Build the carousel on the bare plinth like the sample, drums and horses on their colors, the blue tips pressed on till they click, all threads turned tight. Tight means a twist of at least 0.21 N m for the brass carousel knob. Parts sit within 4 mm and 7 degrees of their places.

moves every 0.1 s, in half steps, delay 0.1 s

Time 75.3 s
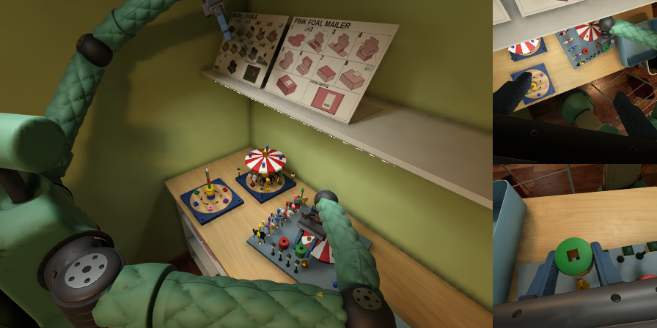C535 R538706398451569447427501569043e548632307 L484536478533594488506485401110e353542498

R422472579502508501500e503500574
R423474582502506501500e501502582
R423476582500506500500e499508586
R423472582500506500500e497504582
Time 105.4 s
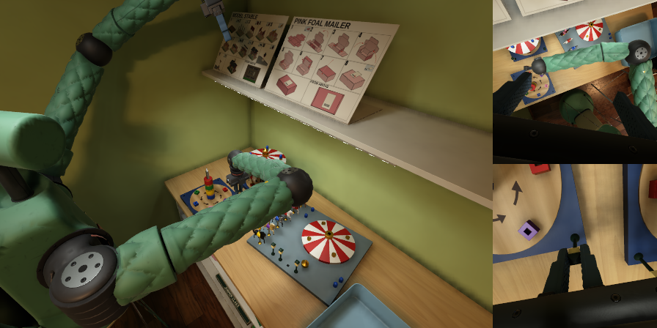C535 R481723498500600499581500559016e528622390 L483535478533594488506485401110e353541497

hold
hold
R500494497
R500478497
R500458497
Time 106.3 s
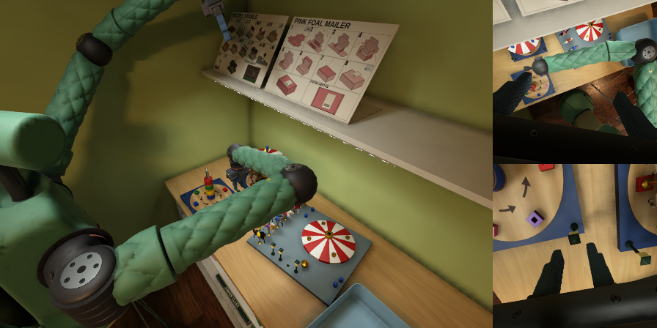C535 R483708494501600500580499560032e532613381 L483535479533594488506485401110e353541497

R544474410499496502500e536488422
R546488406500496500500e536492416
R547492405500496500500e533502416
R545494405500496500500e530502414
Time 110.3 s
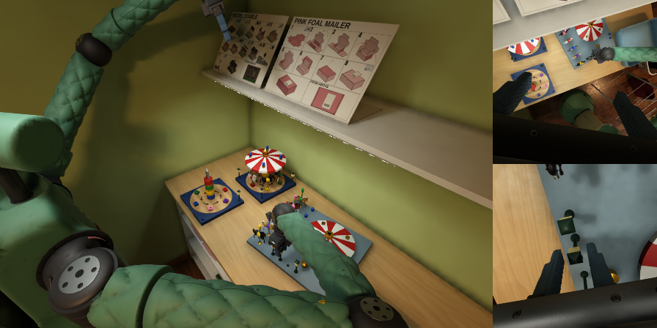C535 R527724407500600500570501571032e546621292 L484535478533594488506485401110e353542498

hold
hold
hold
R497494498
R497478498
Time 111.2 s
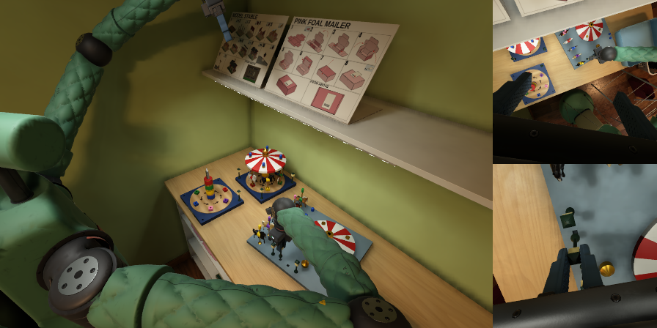C535 R527715407500600500570500571016e546617290 L484536478533594488506485401110e353542498

R483392522500502500500
R468410546500504500500e506464553
R455434569e510462587
R444466586498502499500e513472610
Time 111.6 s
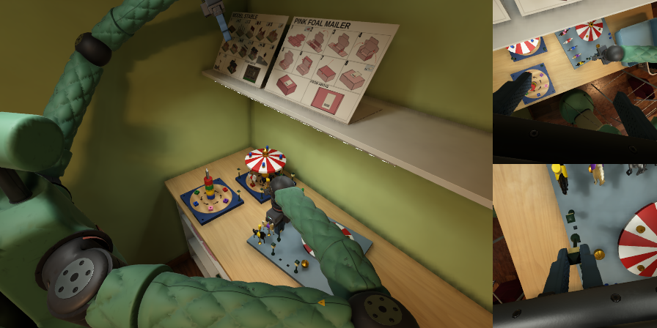C535 R523694412500600500572500570016e545610291 L484535478533594488506485401110e353542498

R438490594500504500500e510482623
R438504594e506490622
R440506592e499496627
R437508593500502500500e495502629
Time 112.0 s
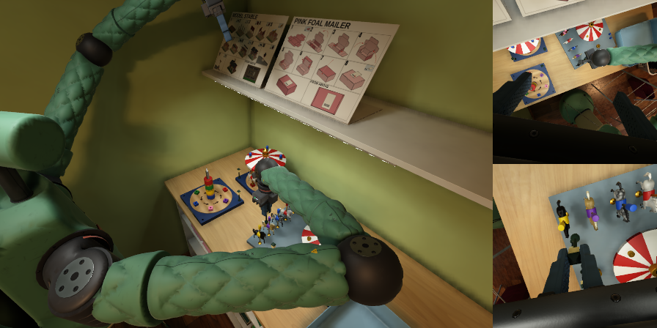C535 R510691435500600499573501568016e547603321 L484536479533594488506485401110e353542498

R437510593500504500500e490506625
R437514596503504500500e483510627
R437514596e479512623
R440514592501502498500e474514620
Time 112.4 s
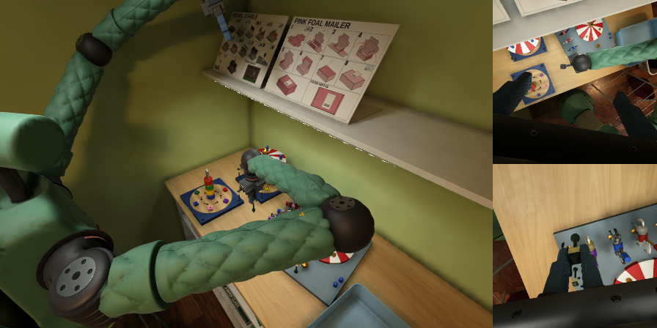C535 R498693453500600499575501567016e545603341 L484536478533594488506485401110e353542498

R441516594500504500500e468518620
R440516595e465520615
R440514595503502500500e460522611
R441514594503502500500e457524606
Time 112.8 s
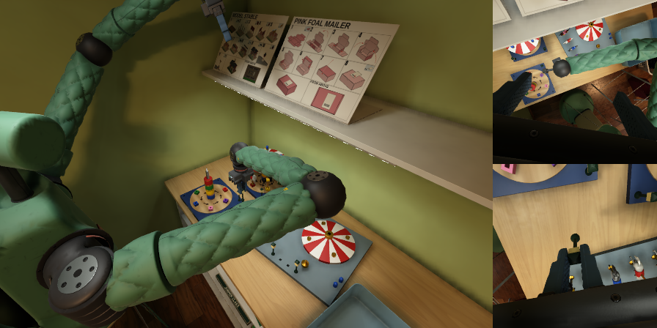C535 R485697474500600499576501565016e538605365 L484536478533594488506485401110e353541497

R440516595500504500500
R443516595
R445514595501502498500
R445516595503502500500
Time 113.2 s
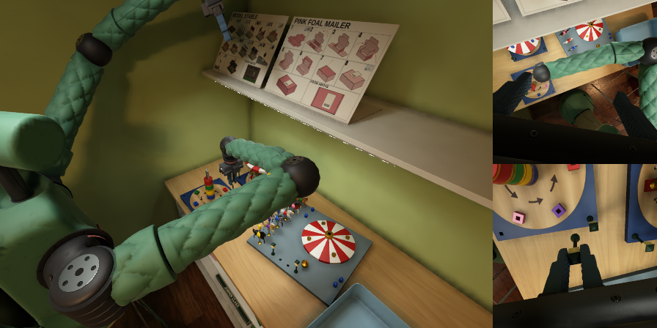C535 R473701494500600499577501563016e528609387 L483536478533594488506485401110e353541497

R447514596503504500500
R450514596e427536595
R450516596501502498500e421532590
R450514596501502498500
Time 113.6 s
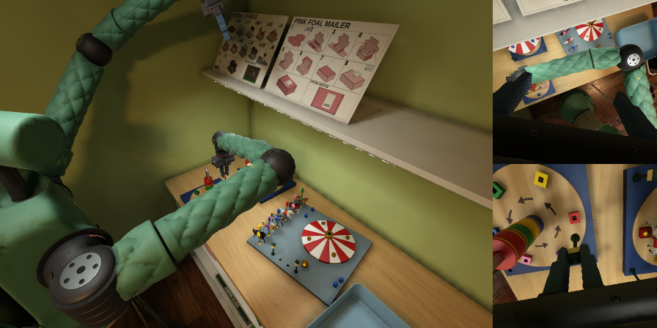C535 R462705516500600499579501562016e515614406 L483536479533594488506485401110e353541497

R452516592503504500500
R454526591
R460536576
R477540545500502500500
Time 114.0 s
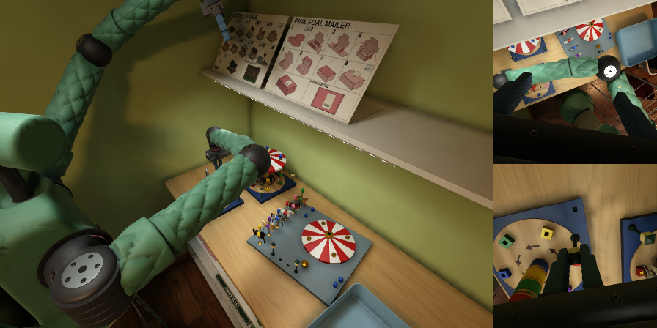C535 R451710537500600499580501560016e497621423 L483535479533594488506485401110e353542497

R493538515
R501522498
R504504495503500500500
hold
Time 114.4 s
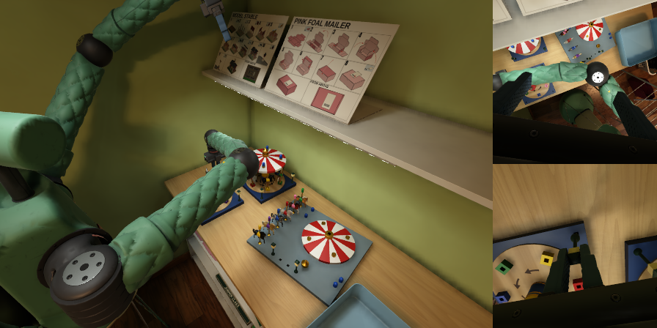C535 R447719544500600499581501559016e490627429 L483536479533594488506485401110e354542497

hold
hold
hold
R501498496
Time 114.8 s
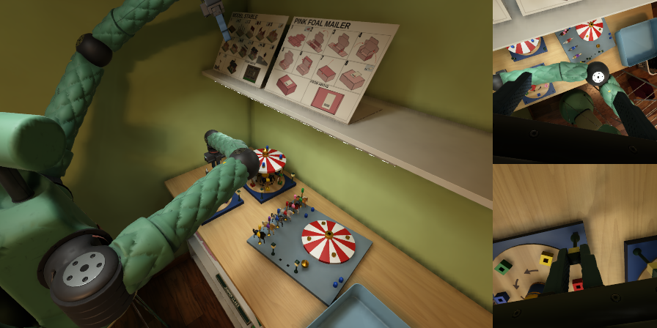C535 R447718543500600500581500559016e490627429 L483535479533594488506485401110e353542497

R503498492
hold
hold
hold
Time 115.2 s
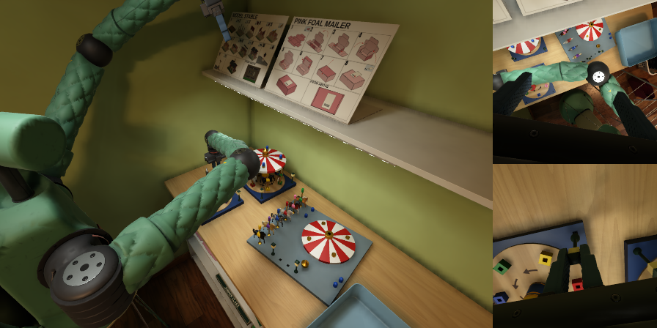C535 R448719543500600500581500559016e491627428 L483536479533594488506485401110e353542497

hold
R498498499
hold
R500502500
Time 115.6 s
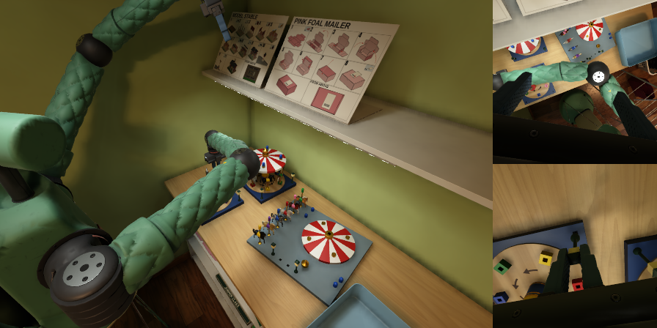C535 R448719543500600500581500559016e491627428 L483536479533594488506485401110e353542497

R501504498
R500506497
R500506497
R498508496
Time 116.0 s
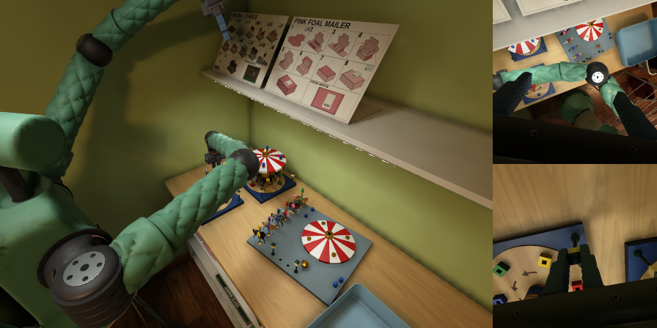C535 R448721544500600500581500559016e490629429 L483536479533594488506485401110e353542497

R498508496
R500506497
R501506496
R501504496
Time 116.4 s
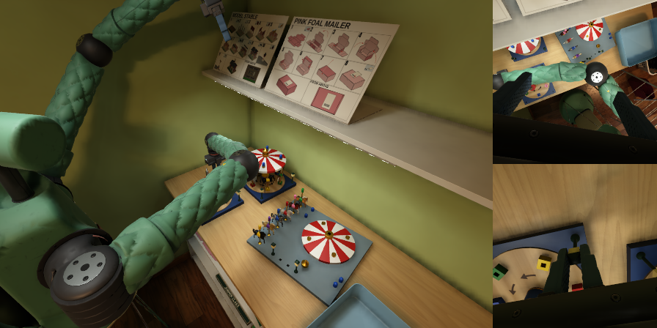C535 R448723543500600500581500559016e490630429 L483536479533594488506485401110e353542497

R500500497
hold
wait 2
R500498497500500500516
hold
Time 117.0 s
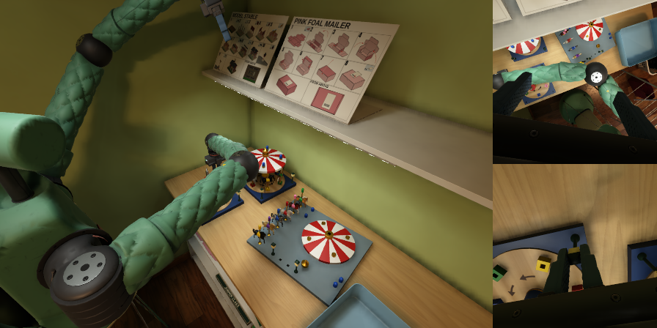C535 R448723543500600500581500559016e490630429 L483536479533594488506485401110e353542497

hold
hold
hold
hold
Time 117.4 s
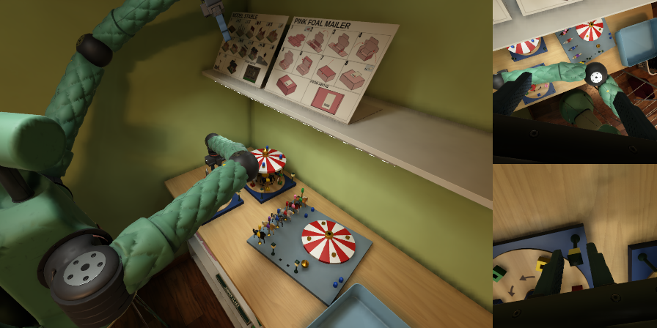C535 R448724543500600499581500559032e490630429 L483536479533594488506485401110e353542497

R500484497
R500464497
R504438488
R515416471500498500500
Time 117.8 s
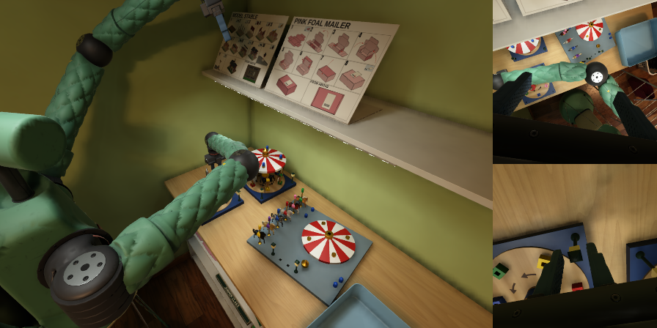C535 R448719543500600500581500559032e491626428 L483536479533594488506485401110e353542497

R528418448
R541448423500496500500e560466450
R550472407
R554486403499496502500
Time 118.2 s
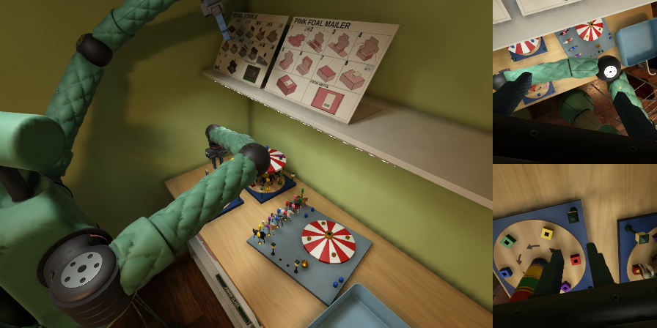C535 R453706533500600500579500561032e501617420 L483535478533593488506485401110e353541497

R555496398
R555496398500498500500
R552494399500496500500
R551494400e555494424
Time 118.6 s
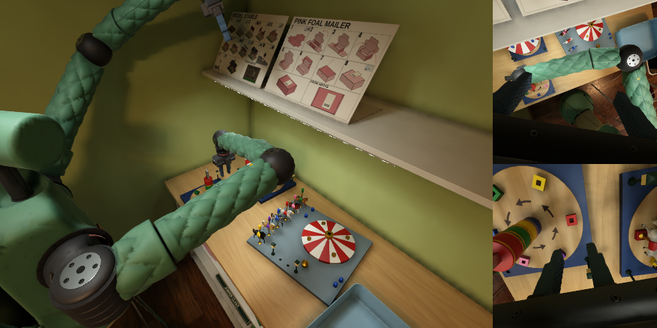C535 R467704509500600501578500563032e522612397 L483536479533594488506485401110e353541498

R554496400497498500500
R554494400497496500500
R554496400500496500500
R554496400500498500500
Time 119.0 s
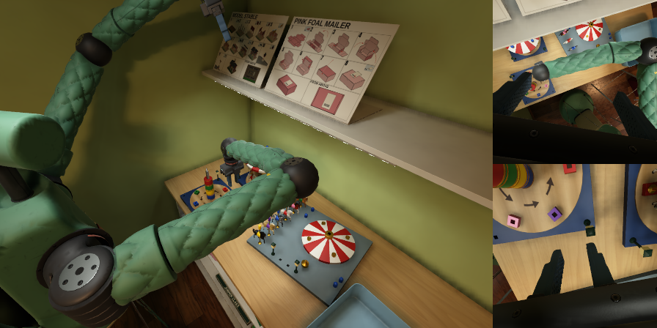C535 R477703491500600500576500565032e531610383 L483535478533594488506485401110e353541498

R553496401497496500500e537498415
R553494401e534498412
R553492401500498500500e532502405
R553494401500496500500e529506403
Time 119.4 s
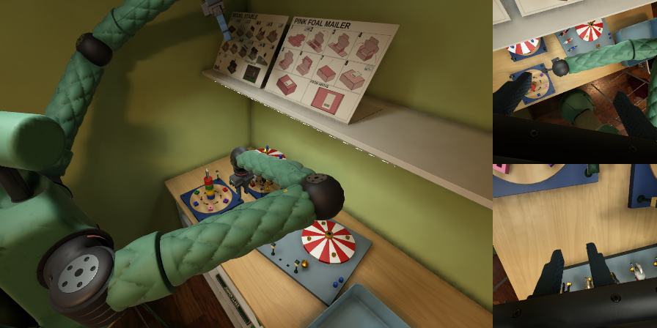C535 R490703467500600500575500566032e542607354 L484536478533594488506485401110e353541498

R551494403e524508402
R551494403498498499500e520504401
R551494403498496499500e515508400
R550494404e511510399
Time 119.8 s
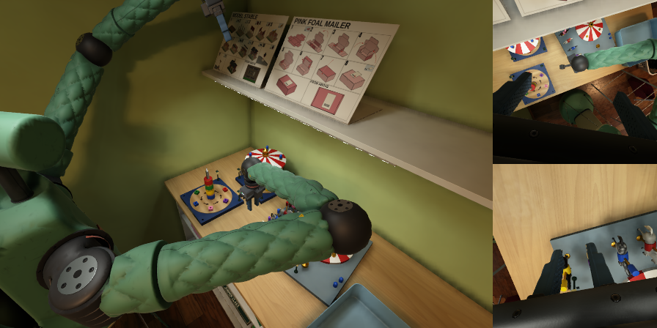C535 R502702445500600500573500568032e547607330 L484536478533594488506485401110e353541498

R550496404500498500500e505514400
R550498404500496500500e501516399
R546514409e498520409
R541542420498496499500
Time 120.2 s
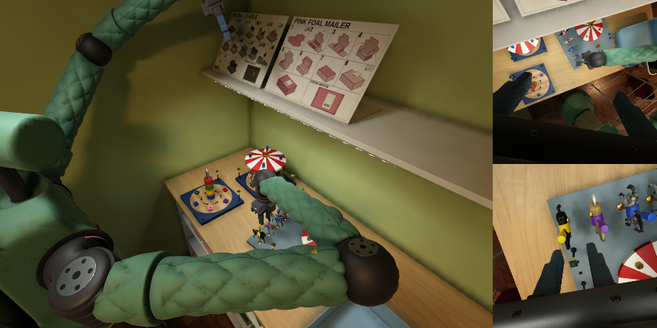C535 R513702427500600501571500570032e548609311 L484536478533594488506485401110e353541498

R529560444
R515560471
R503542492
R498520499
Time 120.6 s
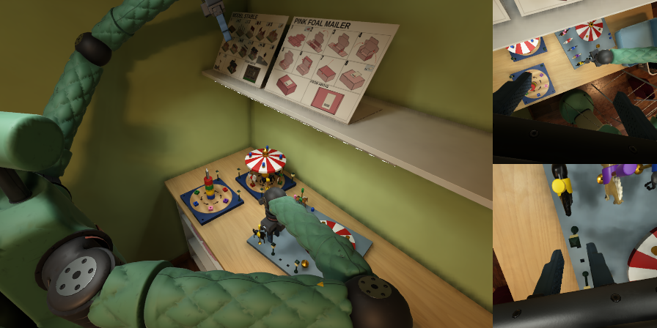C535 R520714414500600500570500571032e547616299 L484536478533594488506485401110e353541498

R496502499500500500500
hold
hold
hold
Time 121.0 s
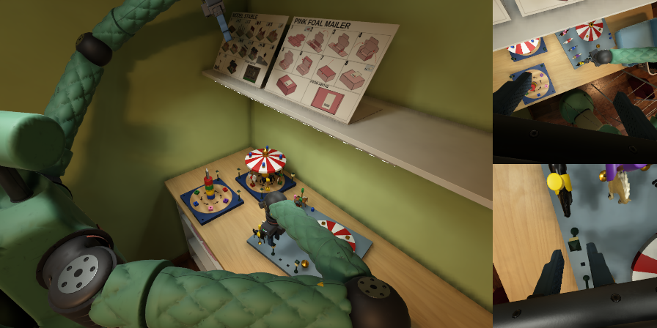C535 R520716414500600500570500571032e547616298 L484536478533594488506485401110e353541498

hold
R495496503
hold
hold
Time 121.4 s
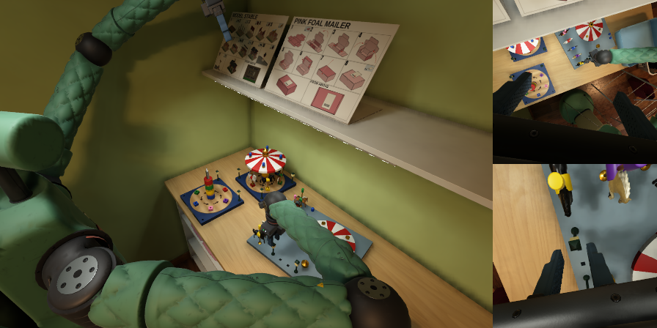C535 R520716414500600500570500571032e547616299 L484536478533594488506485401110e353541498

hold
hold
R498516499
R498536499e504512521
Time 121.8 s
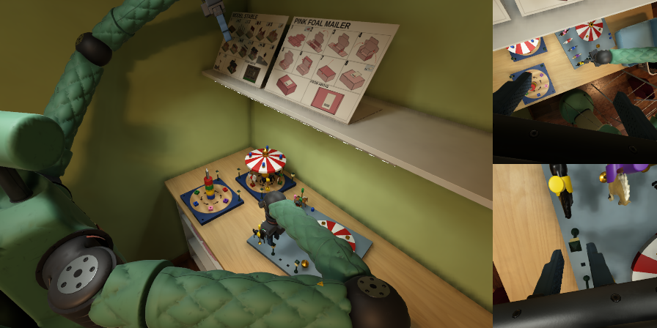C535 R519716414500600500570500571032e547617299 L484536478533594488506485401110e353541498

R498538499e503512528
R499528502
R497514500
hold
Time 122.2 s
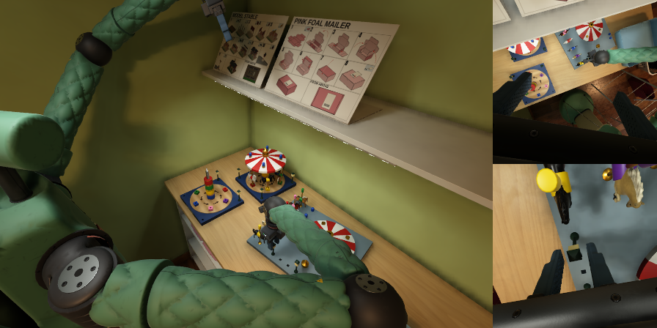C535 R520723414500600500570500571032e548618301 L484535478533594488506485401110e353541498

hold
R497496500500500500468
hold
hold
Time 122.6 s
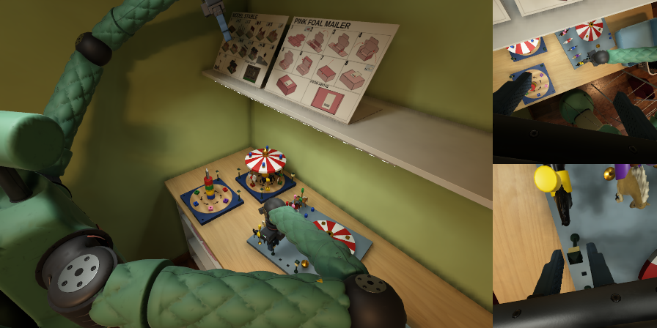C535 R520724414500600500570500571032e548619301 L484535478533594488506485401110e353541498

hold
R497492500
R496476499
R490460500
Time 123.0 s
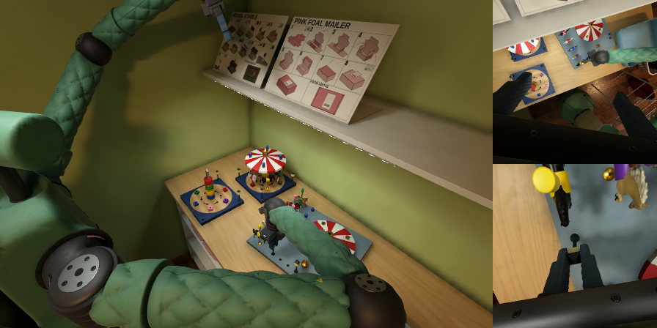C535 R520724414500600500570500571016e548618301 L484536478533594488506485401110e353541498

R464448507
R432448515
R407466524e504484562
R396486532500502500500e504488585
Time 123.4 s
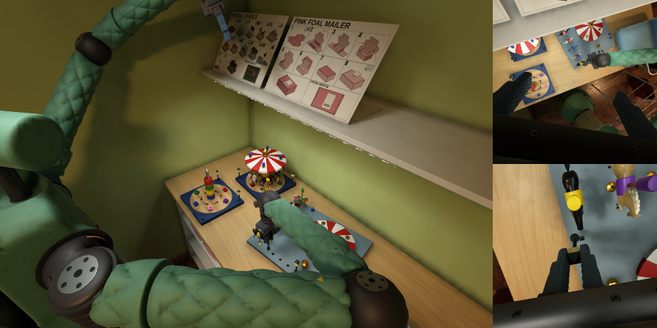C535 R512715416500600500570500571016e548616303 L484535478533594488506485401110e352541498

R391496538500504500500e504498595
R391498541500504500500e502502601
R394496544500504500500e497506607
R399494547500504500500e491504615
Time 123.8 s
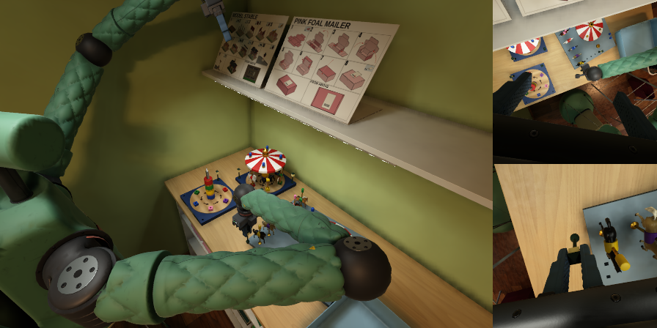C535 R490713424500600500572500570016e548614322 L484536479533594488506485401110e353542498

R399496553502504501500e484504620
R402496560502504501500e478508621
R406498564e473512621
R408496570500504500500e467512622
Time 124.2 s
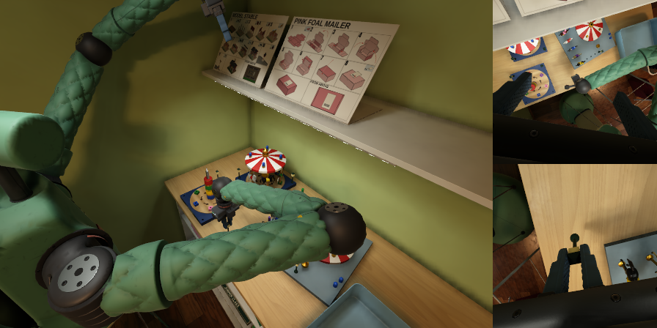C535 R469713435500600500574500567016e545613346 L484536478533594488506485401110e353541498

R410496574e461512620
R416500571500504500500e460516609
R416494577502504501500e453514608
R418496578502504501500e447514606
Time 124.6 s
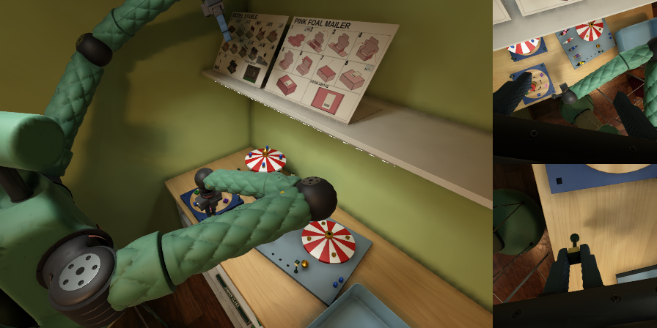C535 R447713453500600500576500565016e534615378 L484536479533594488506485401110e353541498

R419498579500504500500
R423496582
R424498583502504501500
R429496584
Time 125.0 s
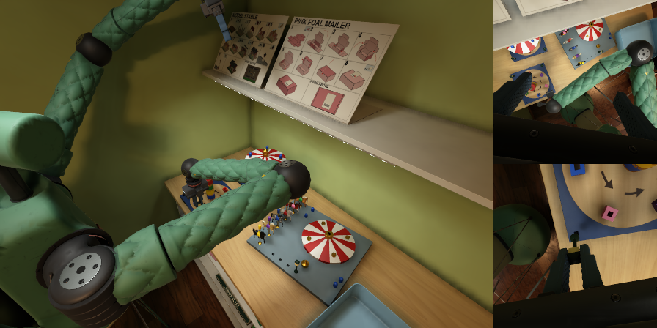C535 R430713471500600499578501563016e521618399 L483536479533594488506485401110e353541497

R430496585503504500500e433514582
R433496587501504498500
R436496590500504500500
R439496590502504501500
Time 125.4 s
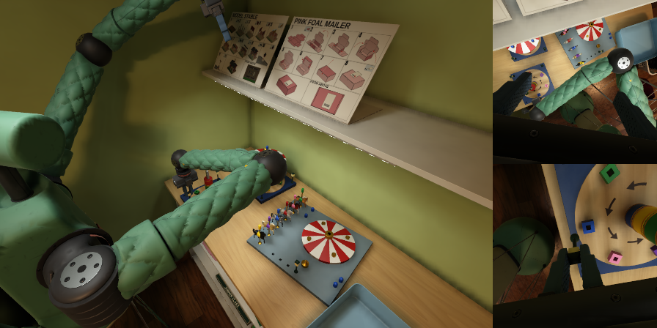C535 R417713488500600499579500561016e509619413 L483536479533594488506485401110e353541497

R444502586
R448508581
R468522554
R488532518
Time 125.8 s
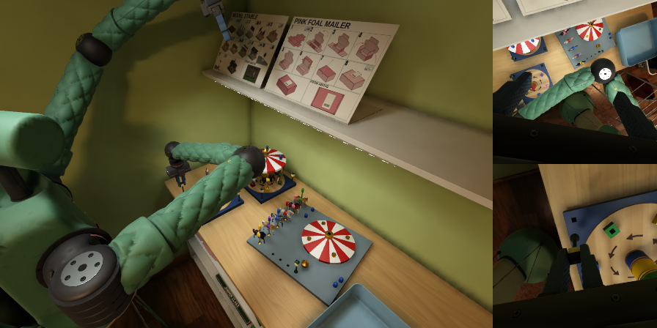C535 R404714508500600499580501559016e493624426 L483536479533594488506485401110e353541497

R500522500
hold
hold
hold
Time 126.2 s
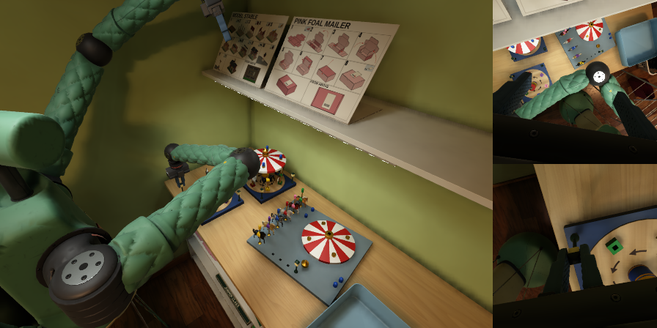C535 R402719511500600500580500559016e491627428 L483536479533594488506485401110e354541497

hold
hold
R502498497
R504496495
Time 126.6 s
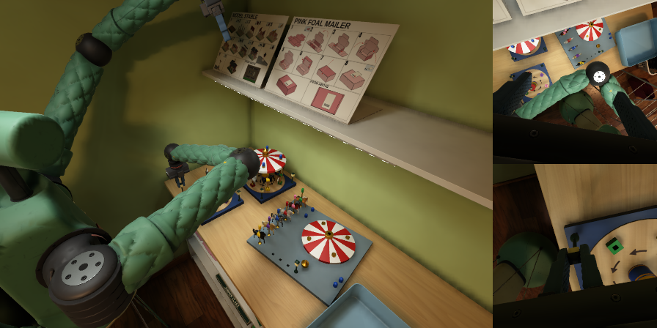C535 R402719511500600500580500559016e491627428 L483536479533593488506485401110e353541497

R502496494
hold
hold
hold
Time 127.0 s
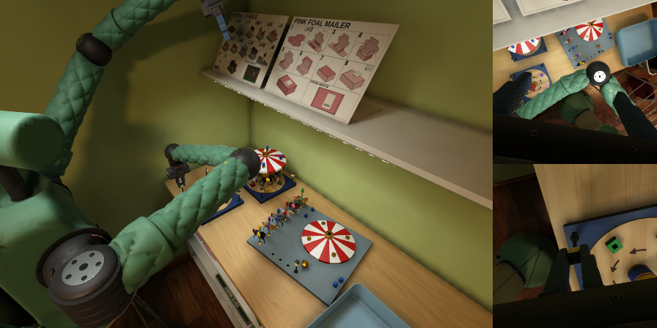C535 R403719510500600500580500559016e491627428 L483536479533594488506485401110e353541497

R500500497
R500504497
R500506497
R500508497
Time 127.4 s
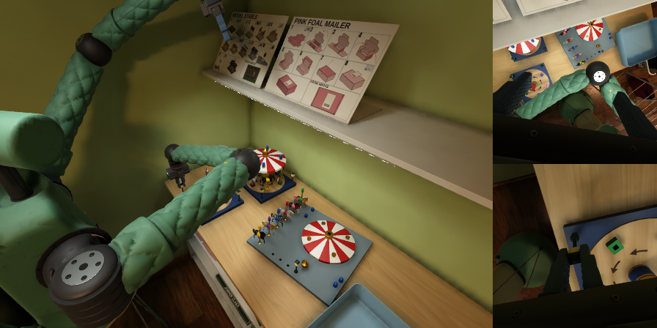C535 R403720510500600500580500559016e491627428 L483536479533594488506485401110e353541497

R501508496
R501508496
R500508497
R500508497
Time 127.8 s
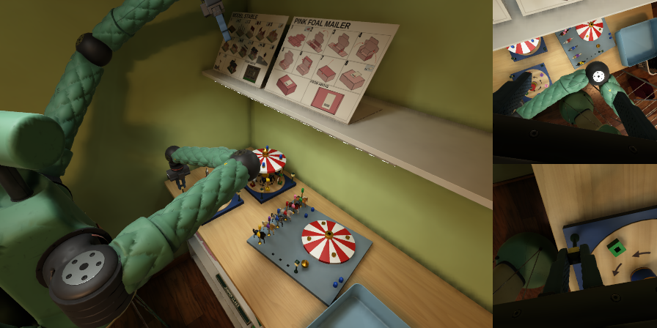C535 R403722510500600500580500559016e491629428 L483536479533594488506485401110e353541497

R500506497
hold
R500496497
hold
hold
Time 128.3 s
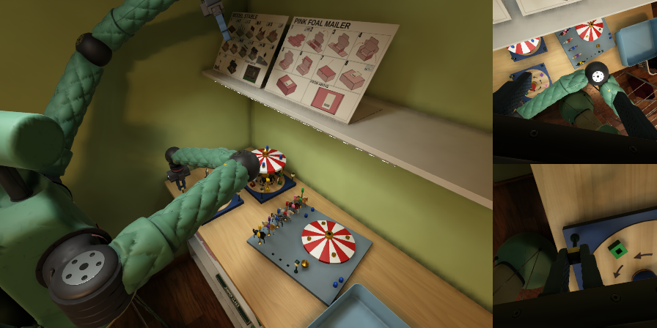C535 R403723510500600500580500559016e491630428 L483536479533594488506485401110e353541497

hold
hold
hold
R500496497500500500516
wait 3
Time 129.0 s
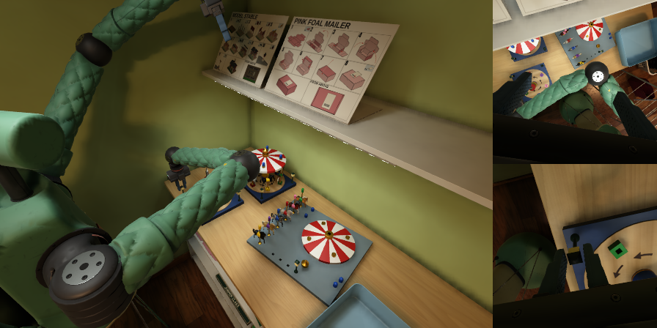C535 R403723510500600500580500559031e491630428 L483536479533594488506485401110e353541497

R501492498
R500472497
R505452491
R521438471
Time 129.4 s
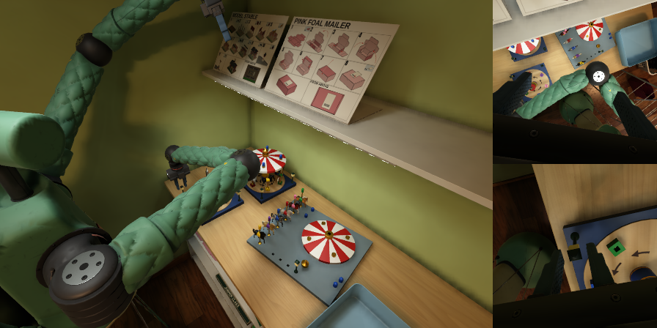C535 R403720510500600500580500559032e491628428 L483536479533594488506485401110e353541497

R539438447500498500500
R557460428
R566486414500498500500
R572498409500498500500
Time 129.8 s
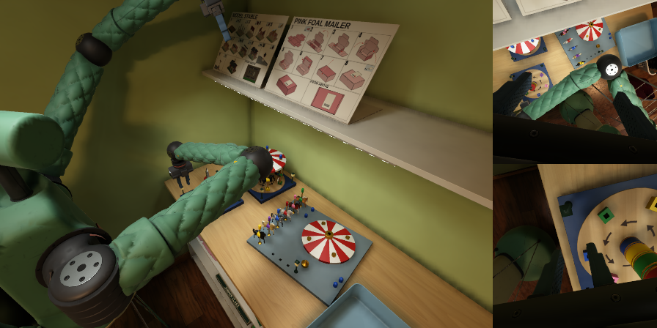C535 R412710498500600500580500560032e502621420 L483535478533594488506485401110e354541497

R571500411498496499500e570494428
R569500409e568494424
R568498411498498499500e567498418
R570498412500498500500e561500416
